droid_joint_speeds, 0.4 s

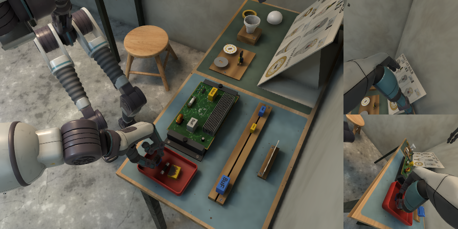R joints 124 56 -99 124 95 -36 -54, 624 -47 40, 41 19 -89, -31 95 6, 9, tips 22 38 153, 23 79 155, 9 56 79. L joints 25 130 31 141 -99 106 10, 560 393 370, 71 28 -65, 37 -93 0, 119, tips 21 13 152, 30 -130 154, 6 -130 154. Torso joints 277. Base. Camera 973 -188 784, -49 29 -82, 59 80 -6

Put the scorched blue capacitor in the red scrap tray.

[-0.01, 0.00, 0.00, 0.00, 0.00, 0.00, 0.00, 0.91, -0.004, -0.034, 0.008, -0.004, 0.031, 0.008, 0.000, 0.000, 0.000, 0.00, 0.00, 0.00, 0.00, 0.00, 0.00, 0.00, 0.00, 0.000, 0.000, 0.000, 0.000, 0.000, 0.000, 0.000, 0.000, 0.000, 0.000, 0.000, 0.000, 0.000]
